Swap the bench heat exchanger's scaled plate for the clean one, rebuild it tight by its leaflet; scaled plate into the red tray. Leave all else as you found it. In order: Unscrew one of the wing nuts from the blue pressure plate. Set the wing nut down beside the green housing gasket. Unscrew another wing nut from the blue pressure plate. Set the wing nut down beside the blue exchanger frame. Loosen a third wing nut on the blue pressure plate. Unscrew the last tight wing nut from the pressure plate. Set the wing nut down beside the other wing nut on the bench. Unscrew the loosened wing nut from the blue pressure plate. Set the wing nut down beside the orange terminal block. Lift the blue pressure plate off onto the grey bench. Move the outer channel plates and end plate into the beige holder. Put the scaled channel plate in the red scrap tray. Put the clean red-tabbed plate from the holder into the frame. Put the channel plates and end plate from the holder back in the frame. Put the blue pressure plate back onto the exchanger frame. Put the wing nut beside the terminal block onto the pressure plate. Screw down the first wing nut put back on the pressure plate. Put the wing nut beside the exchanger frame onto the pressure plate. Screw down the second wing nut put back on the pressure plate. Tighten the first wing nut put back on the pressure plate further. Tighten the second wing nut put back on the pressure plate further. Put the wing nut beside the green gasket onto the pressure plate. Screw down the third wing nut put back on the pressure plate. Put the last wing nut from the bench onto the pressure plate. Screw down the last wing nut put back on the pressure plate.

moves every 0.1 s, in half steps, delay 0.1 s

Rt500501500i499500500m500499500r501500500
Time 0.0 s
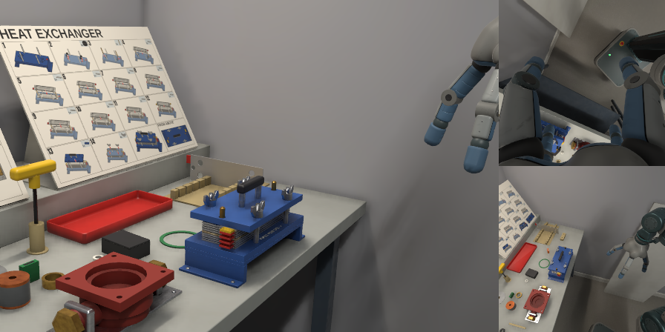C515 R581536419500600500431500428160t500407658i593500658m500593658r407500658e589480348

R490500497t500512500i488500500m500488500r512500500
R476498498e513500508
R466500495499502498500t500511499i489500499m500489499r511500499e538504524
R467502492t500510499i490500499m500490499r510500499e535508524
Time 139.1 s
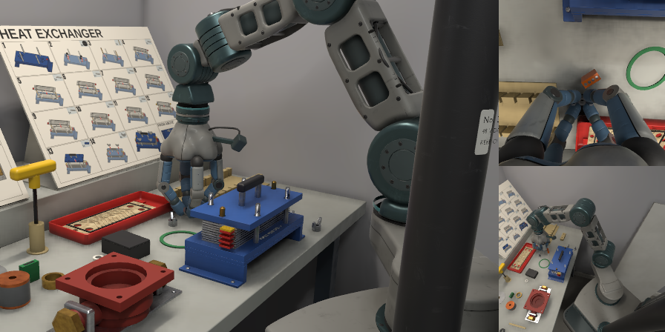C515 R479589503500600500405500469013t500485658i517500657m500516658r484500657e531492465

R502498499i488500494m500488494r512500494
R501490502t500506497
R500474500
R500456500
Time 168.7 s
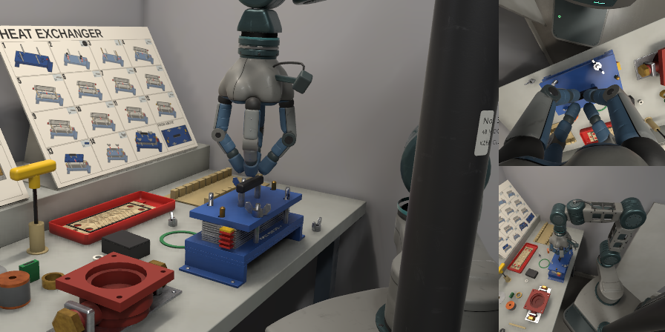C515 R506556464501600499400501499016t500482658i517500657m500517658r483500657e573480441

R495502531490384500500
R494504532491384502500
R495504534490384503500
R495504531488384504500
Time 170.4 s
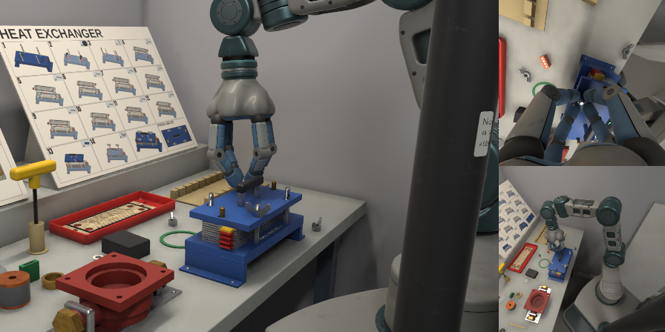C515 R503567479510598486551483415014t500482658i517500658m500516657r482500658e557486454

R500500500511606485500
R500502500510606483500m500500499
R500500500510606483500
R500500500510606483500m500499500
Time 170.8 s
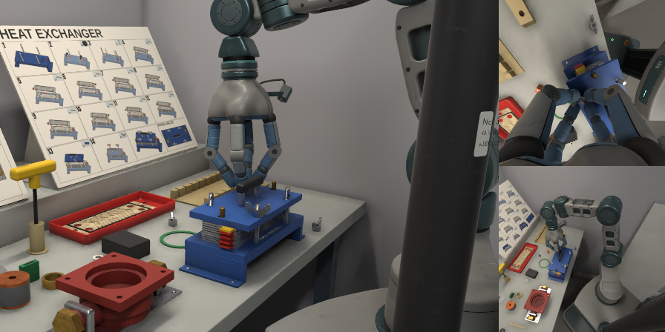C515 R503567479509599486477488403017t500482658i519500658m500518658r482500658e557484453

R500500500511606485500
R500500500509606486500i498500499
R500500500508606484500e498500501
R499502498510606483500r501500499
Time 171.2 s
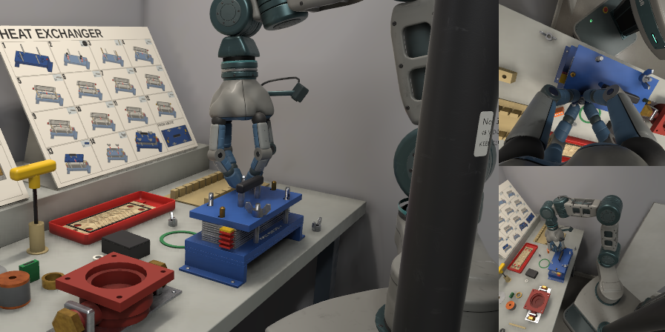C515 R503567479509599486416500446016t500482658i517500657m500518658r482500658e556483452

R499500498511606485500
R499500498511606485500
R500500500510606483500
R500500500508606484500r503500499
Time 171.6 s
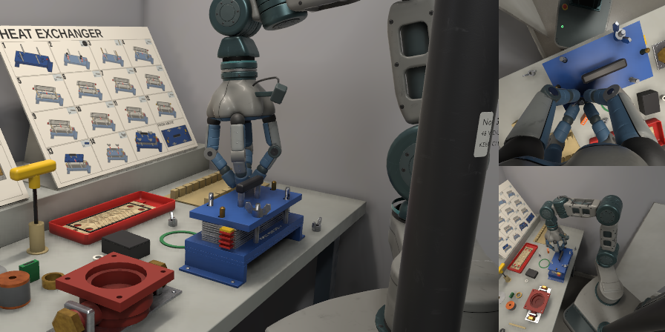C515 R503567479510599486403512520016t500482658i517500657m500517658r480500658e555483452

R500500500509606486500
R501500502511606485500r504500498
R500500500510606483500r505500498e496498498
R499502498510606483500r505500498
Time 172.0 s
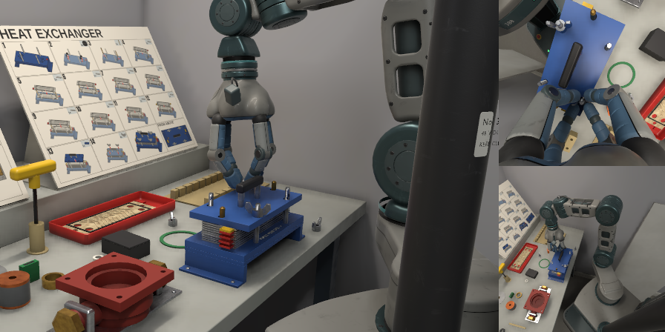C515 R503567479509599485445517582014t500484657i519500658m500517658r480500658e554482450

R500500500511606485500
R500500500511606485500r506500498
R500500500510606483500
R500500500508606484500r507500497
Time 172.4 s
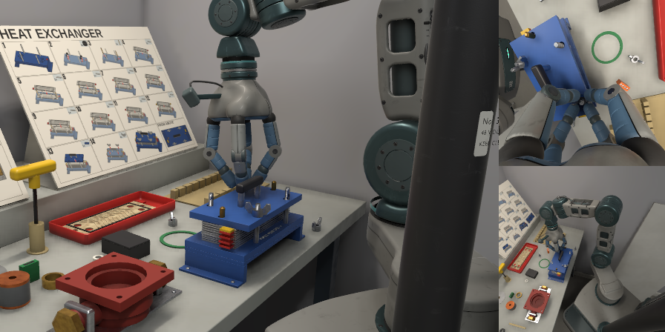C515 R503567479509598486519512597016t500482658i519500658m500517658r480500658e553481449

R500500500509602486500
R500500500508582487500
R500500500506558491500i497500499r508500496
R499500498504532495500
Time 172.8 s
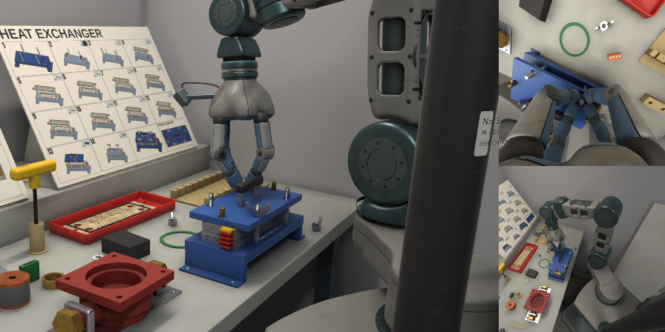C515 R503567479509598485578502562016t500482658i519500658m500517658r483500657e551481447

hold
hold
R500496497500482503500t500498500i498500498m500503500r503500498
R500488497498464507500r502500498
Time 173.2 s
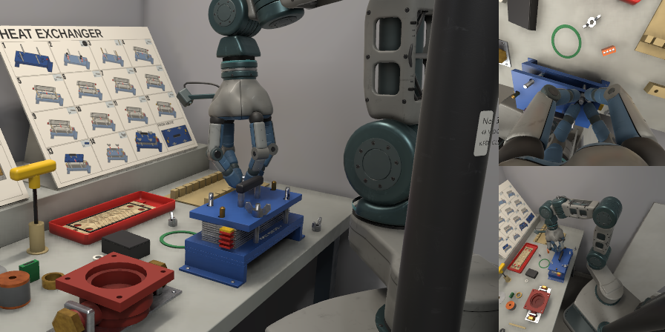C515 R503567479510598485585500553016t500482658i520500658m500517658r483500657e550481446

R499478498499470506500t500498500m500502500r501500498
R499468498500480503500t500501499i496500498m500498499r502500499e513498501
R501470494499452508500t500505498i494500498m500493497r504500499
R505472489498414514500t500508497i491500496m500488495r508500497
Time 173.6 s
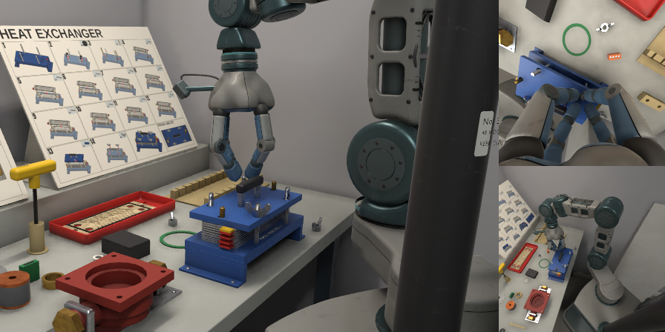C515 R503563478510598486572503569020t500481657i518500656m500520658r484500656e552481446

R506476481499392518500t500499501i503500502m500501501r496500502
R504482475499386518500t500499500i500500501m500499500r499500500
R506490471499386516500t500496502i505500503m500505503r494500503
R505494469499386513500m500503501
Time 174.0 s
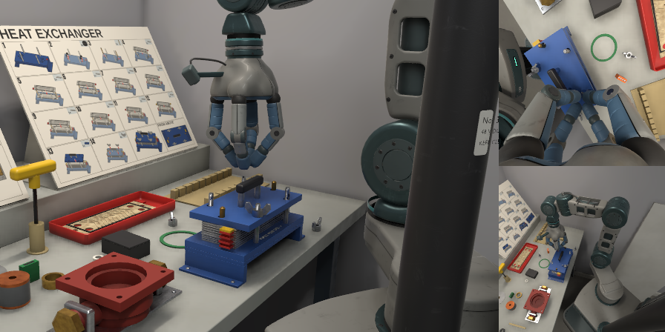C515 R503558475506599490509509599012t500484657i516500656m500515656r485500656e559480444

R504496468501384512500t500499501
R506496468503384510500
R508498467504384509500
R506500468503384508500
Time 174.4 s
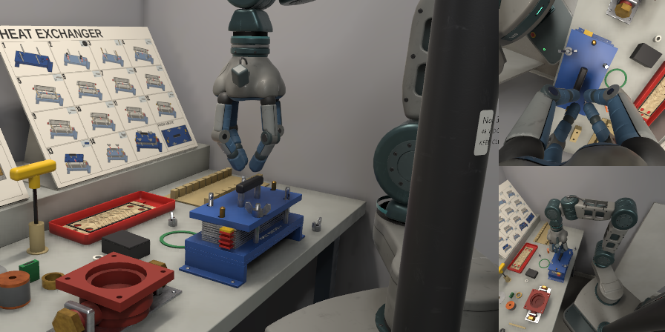C515 R505556469503600496432505573016t500482657i518500657m500518657r483500657e567480441

R504500468505384506500
R505500466506386505500
R505500466508386504500
R506500468508384501500
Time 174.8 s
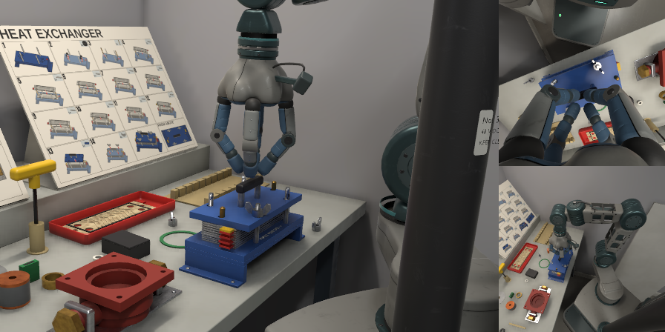C515 R506556462499600501400499498016t500482657i518500657m500518657r483500657e574481440

R506500468510384497500
R506500468512384499500
R505504466510384497500
R506506468512386496500
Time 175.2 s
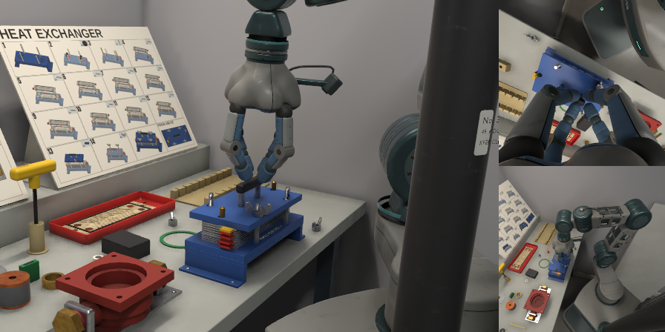C515 R507557455496600506435502424016t500482657i518500657m500518657r482500657e580482441

R505510469514386492500
R506512471516386491500
R502518476516386491500
R503526483516392491500
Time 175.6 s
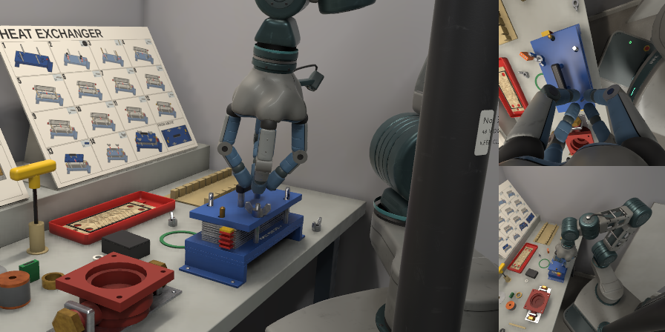C515 R508558449493599512512512402016t500482657i518500657m500518657r482500657e583484446

R501536492510432493500e500496503
R502540496503474498500e497492490
R502526499
hold
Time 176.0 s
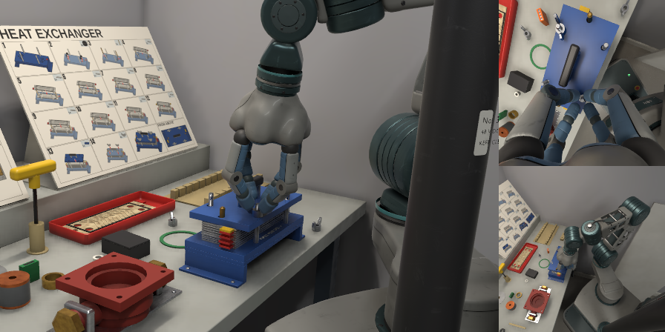C515 R508565447491598515560517422016t500482657i518500657m500518657r482500657e583483447

hold
R500500500
R500500500498508501500
R500502500496542505500
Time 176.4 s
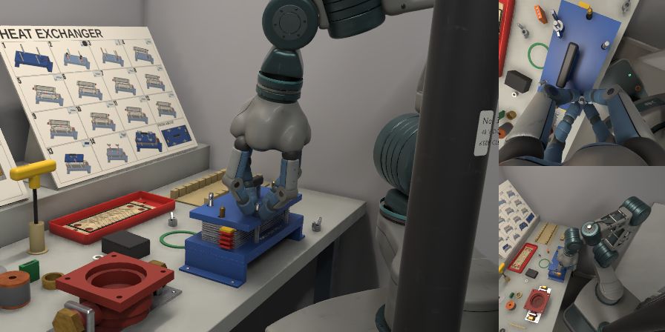C515 R509567447490598515560518422016t500482657i518500658m500518657r482500657e583483447

R501502502493580510500
R500502500491600514500
R500500500490604517500
R500500500490606517500
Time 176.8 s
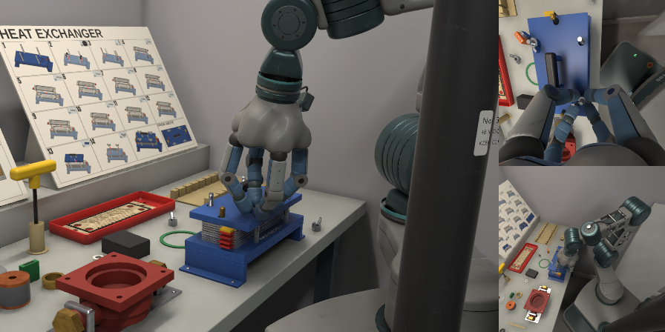C515 R509567447491598515516516402016t500482657i518500658m500518657r481500658e582483447

R500500500489606515500i499500499
R500500500489606515500r502500499
R498500501489606515500i498500499
R498500501489606515500i498500500r503500499
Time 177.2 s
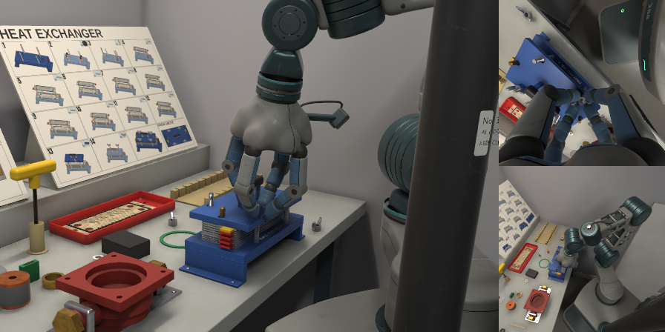C515 R509567447490598515443506418016t500482657i518500657m500518657r481500658e583482446

R500500500491606514500e500494490
R500500500491606514500r502500499
R500500500490606517500
R501500502490606517500
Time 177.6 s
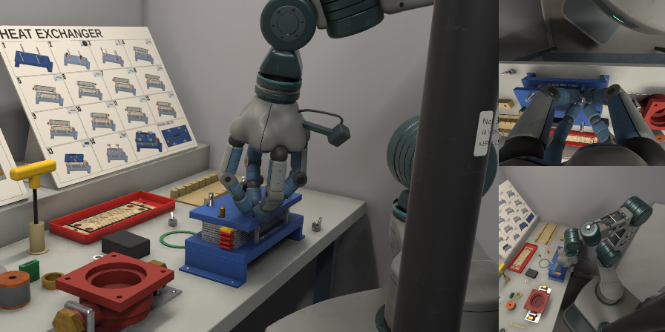C515 R508567447491598515402494481016t500482657i519500658m500518657r481500658e582482445

R501500502489606515500i497500499
R500500500489604515500
R500500500490604517500i496500498
R502500499490606517500r503500499
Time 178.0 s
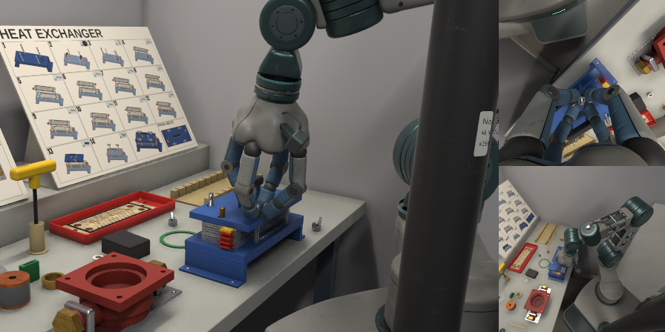C515 R508567447491599515417484554016t500482657i519500659m500518657r482500658e582481444

R500500500489606515500
R500500500489606515500i495500498
R500500500490606517500i495500497
R500500500490606517500i494500497e505496486
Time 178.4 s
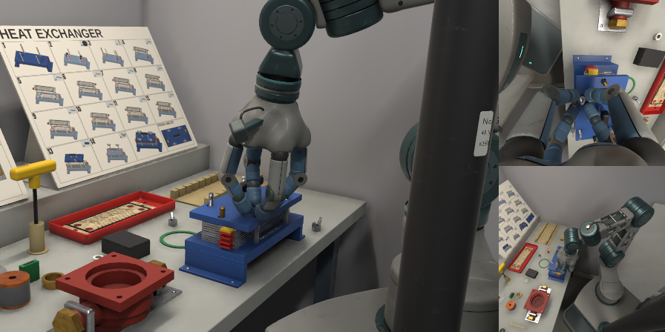C515 R509567447491599515479484596016t500482657i520500658m500517657r482500658e582481443

R500500500490606517500
R500500500490606517500i493500497
R500500500490602517500
R500500500492582513500i493500496
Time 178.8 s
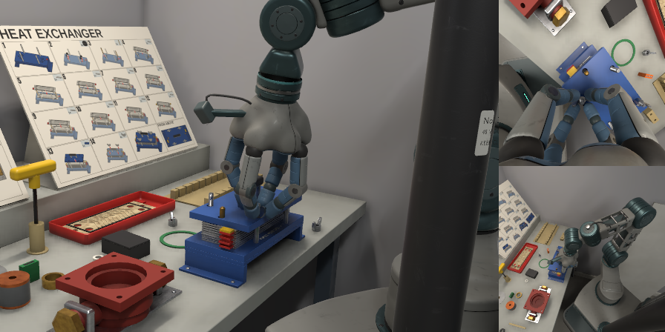C515 R509567447491599514553493584016t500482657i520500658m500517657r482500657e582480440

R500500500494558509500i492500496
R500500500498532504500
hold
Rr504500498
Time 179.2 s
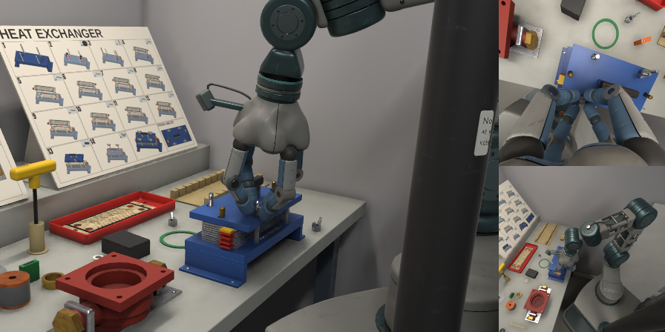C515 R509567447490598515584500554016t500482657i519500658m500517657r481500658e583480440

R500502503498504501500
Ri492500496
Rr505500498
R500500500500502500500t500498500i495500496m500503500r503500498
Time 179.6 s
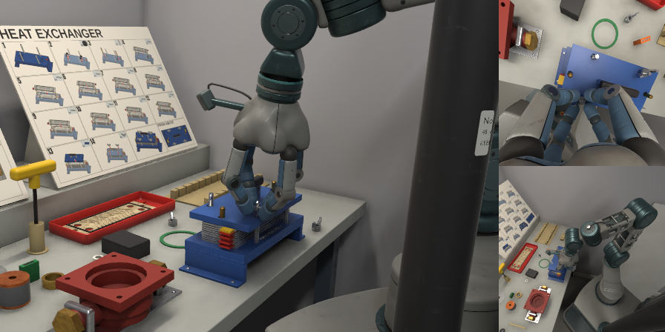C515 R509567447490598515584500554016t500482657i519500658m500517657r481500658e583480440

R500496500502482496500i495500497
R500488500502464493500r502500498
R500476500501472494500i495500497
R498466504500482497500t500496500i500500498m500503500r498500499
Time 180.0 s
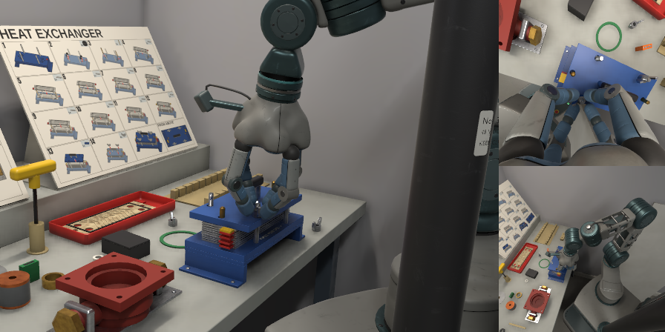C515 R508566447490598515575498566020t500481657i517500656m500520657r481500657e583480440

R484462519501452492500i506500501r496500500
R469460535504410485500t500497500i508500503r495500502
R455472550506386481500
R451488558507380482500r498500501
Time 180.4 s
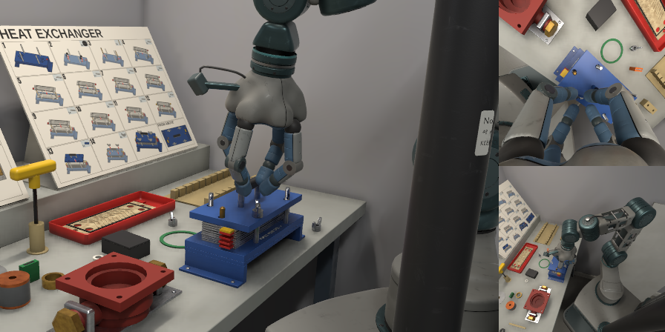C515 R505558450491599512546493589027t500477657i519500656m500522657r479500656e581480441

R447496563505380484500
R447498563504378485500
R446500562502378486500i501500500
R446502562503378488500
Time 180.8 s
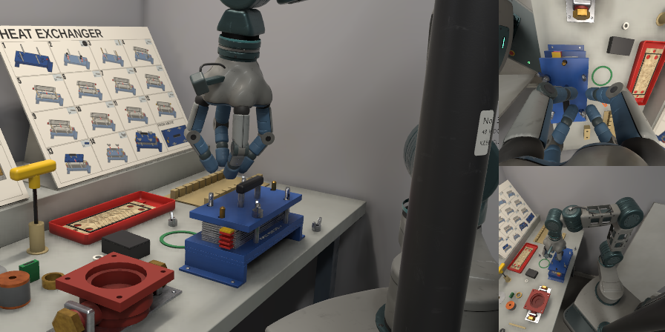C515 R495556463494599509461490591027t500477658i522500657m500523657r477500657e568480442

R449502562502380489500
R448502561500380490500
R448504561501378492500
R449512559501378494500
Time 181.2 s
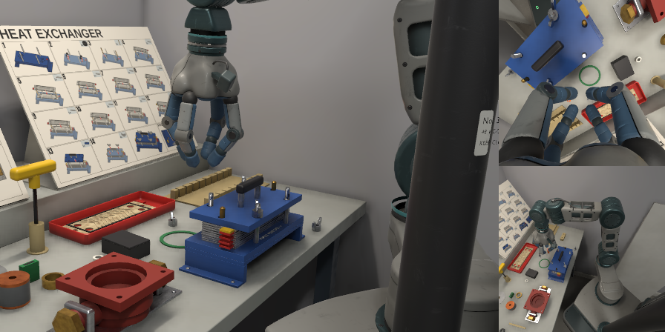C515 R483556476497600505404496528027t500477658i523500657m500523657r477500657e552482448

R456532552500378493500e440530537
R465550543498380494500
R477562527498390497500
R488560511499404498500
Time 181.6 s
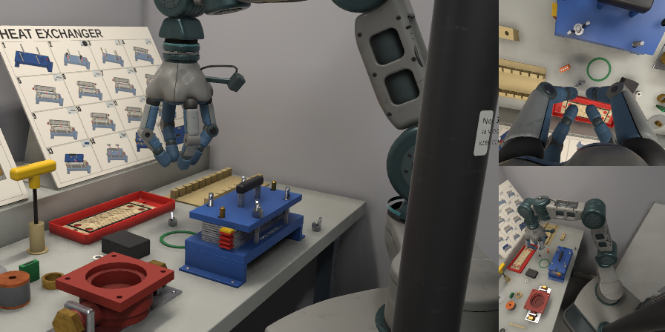C515 R474563487500600501417500444027t500477658i523500657m500523657r477500657e539488455

R497538502500440500500
hold
hold
hold
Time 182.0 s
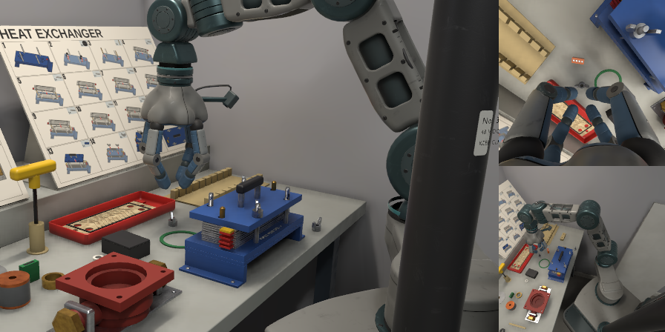C515 R472571488500600500451500413027t500477658i523500657m500523657r477500657e536490458

R502526499500500500500
R503554500
R501568502
R500568500
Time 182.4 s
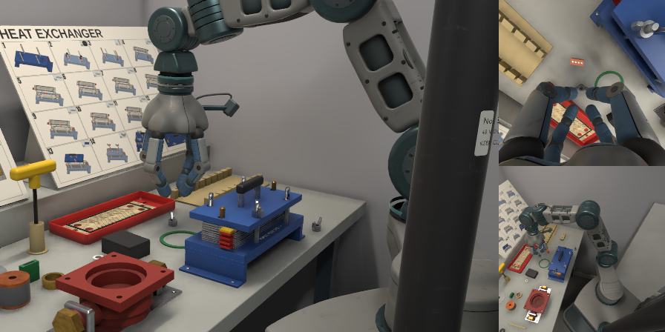C515 R473576488500600500451500413027t500477658i523500657m500523657r477500657e535491458

R500558500
R502544499
R502524499
R500508500
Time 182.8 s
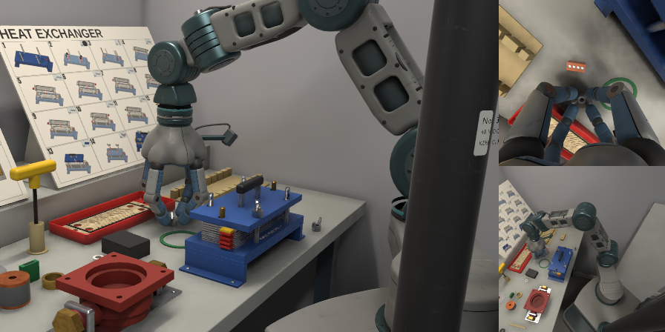C515 R473588488500600500451500413027t500477658i523500657m500523657r477500657e532494460

hold
hold
Rt500505500i496500500m500496500r504500500
hold
Ri496500500r504500500
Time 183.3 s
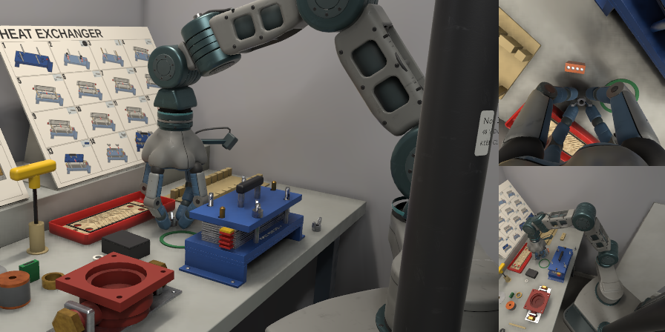C515 R473589488500600500451500413026t500478657i522500657m500522657r478500657e532494460

Rt500505500i496500500m500496500r504500500
Ri496500500m500496500r504500500
Rt500504500i496500500m500496500r504500500
Rt500500501i496500500m500501500r505500500
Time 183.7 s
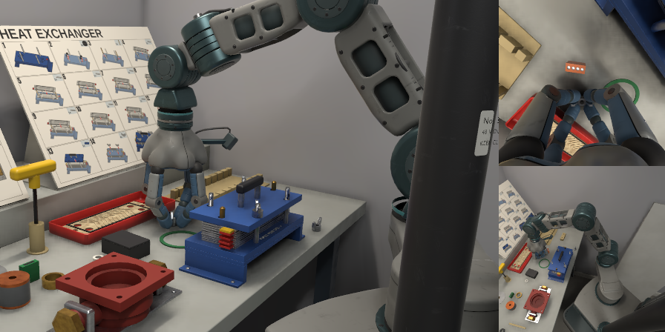C515 R473589488500600500451500413014t500484657i517500657m500518657r483500657e532494460

Rt500501500i501500500m500499500r501500500
Rt500503498i496500497m500495497r505500497
Rt500506496i491500495m500489495r509500495
Rt500508496i488500494m500487494r512500494
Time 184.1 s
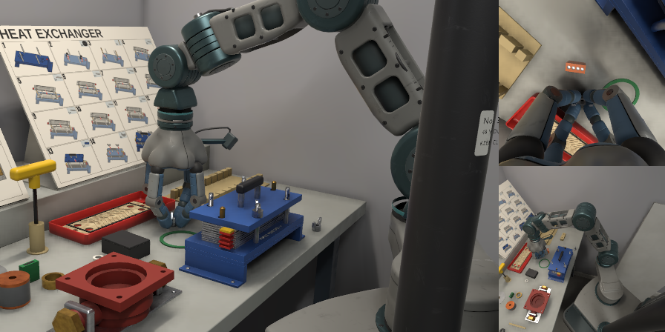C515 R473589488500600500451500413013t500485658i517500657m500517657r484500658e532494460

hold
R500498500
R500490500m500489495
R500474500
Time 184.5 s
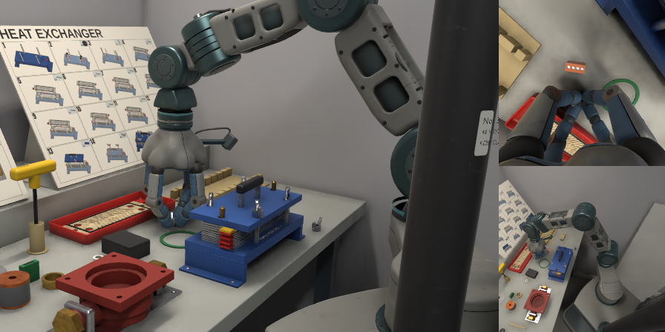C515 R473589488500600500451500413011t500486657i515500656m500516657r485500657e532494460

R500456500
R500458500
R500478500
hold
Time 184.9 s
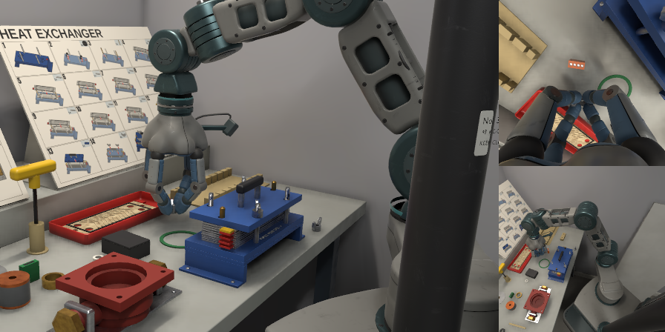C515 R473582488500600500451500413011t500486657i515500656m500516657r485500657e534492459

R500500500
hold
R502482499
R502454499500498500500
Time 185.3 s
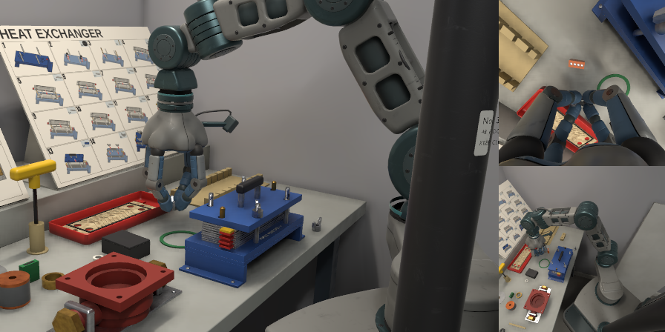C515 R473581488500600500451500413011t500486657i515500656m500516657r485500657e534492459

R504420492500494500500
R510398480499492498500
R524402458499492498500
R540428429500494500500t500506497m500488494
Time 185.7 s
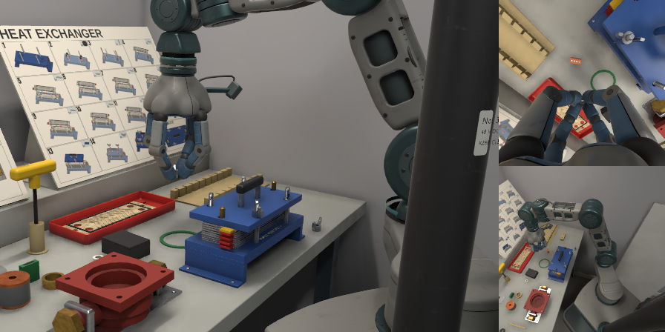C515 R474564485500600500454500411011t500486657i515500656m500516657r485500657e538488456

R553460407500494500500
R559484395499492498500
R557506401499492498500
R546524417499494498500
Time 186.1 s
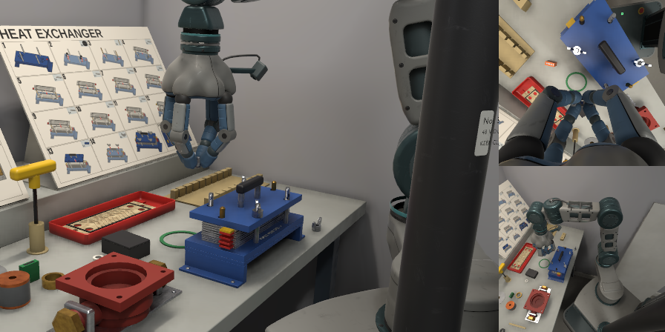C515 R485556466499600501459500409011t500486657i515500656m500516657r485500657e552482447

R531532445499496498500
R515528474
R504520492
R500514500
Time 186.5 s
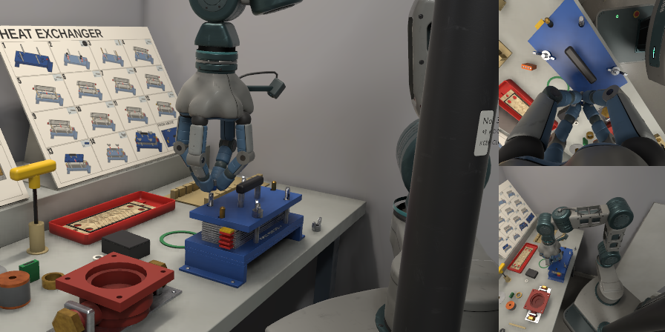C515 R491562457500600501461501408011t500486657i515500656m500516657r485500657e560481444

R500512500t500503499i495500498m500494497r506500497
R500512500t500501500i501500500m500501500r501500500
R500512500t500498500i502500500m500502500r498500500
R500512500t500496500i504500500m500504500r496500500
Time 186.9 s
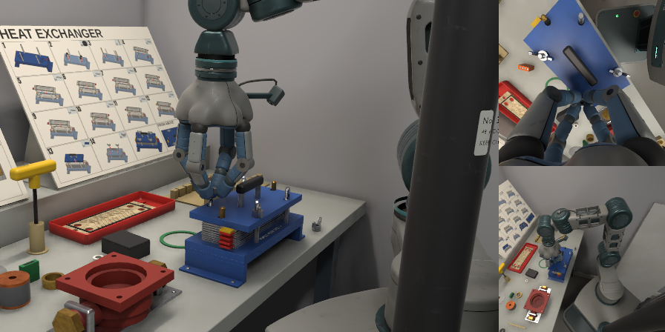C515 R491565457500600500461500408013t500485657i516500657m500517657r484500657e560481444

R500508500
R500504500i502500500m500502500r497500500
Rt500497500i501500500r498500500
Ri501500500m500501500r498500500
hold
